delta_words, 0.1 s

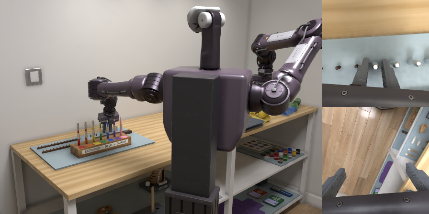R 486 343 1501, 0 100 0, -92 0 39, 110. L -314 593 1802, -20 92 34, 86 0 51, 22. Base. Camera 621, 0 24 97, 100 0 0

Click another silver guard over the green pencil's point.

R tipaway 0 L near 1 close 22 B500500500
